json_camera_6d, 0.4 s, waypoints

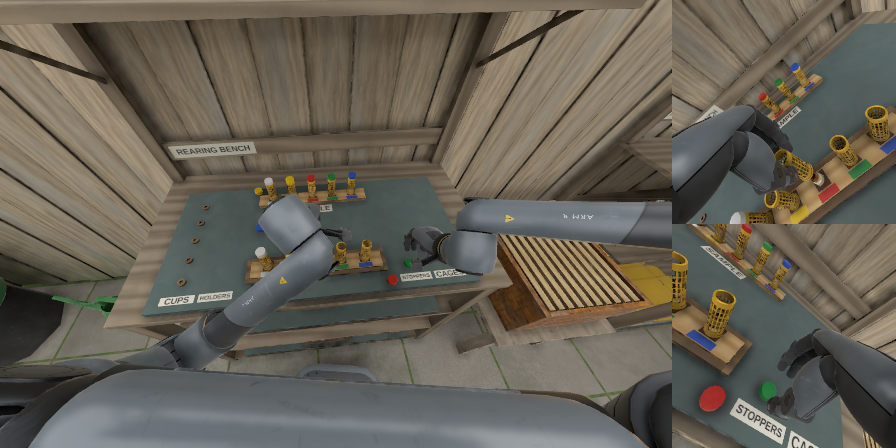R 214 87 616, 0 60 80, -10 -79 60, 38, tips 17 19 124, 26 74 125, 6 74 125, -13 40 66. L -57 31 561, 0 60 80, 2 80 -60, 19, tips 17 -28 123, 25 -63 125, 6 -64 124, -13 -42 57. Base. Head 3 53. Camera 621, 0 -60 -80
{"right": {"position": [0.214, 0.087, 0.616], "rotation": [-0.995, 0.080, -0.060, -0.100, -0.794, 0.599], "gripper": 0.038, "thumb": [0.017, 0.019, 0.124], "index": [0.026, 0.074, 0.125], "middle": [0.006, 0.074, 0.125], "ring": [-0.013, 0.040, 0.066]}, "left": {"position": [-0.057, 0.031, 0.561], "rotation": [1.000, -0.014, 0.013, 0.019, 0.799, -0.601], "gripper": 0.019, "thumb": [0.017, -0.028, 0.123], "index": [0.025, -0.063, 0.125], "middle": [0.006, -0.064, 0.124], "ring": [-0.013, -0.042, 0.057]}, "base": [0.000, 0.000, 0.000], "head": [0.054, 0.924]}

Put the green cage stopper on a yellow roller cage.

{"right": {"position": [0.214, 0.086, 0.616], "rotation": [-0.995, 0.080, -0.060, -0.100, -0.794, 0.599], "gripper": 0.038, "thumb": [0.016, 0.019, 0.124], "index": [0.026, 0.075, 0.124], "middle": [0.006, 0.075, 0.125], "ring": [-0.013, 0.041, 0.066]}, "left": {"position": [-0.052, 0.035, 0.558], "rotation": [1.000, -0.019, 0.005, 0.018, 0.793, -0.609], "gripper": 0.004, "thumb": [0.018, -0.038, 0.121], "index": [0.025, -0.058, 0.123], "middle": [0.006, -0.060, 0.123], "ring": [-0.013, -0.041, 0.057]}, "base": [0.000, 0.000, 0.000], "head": [0.057, 0.924]}
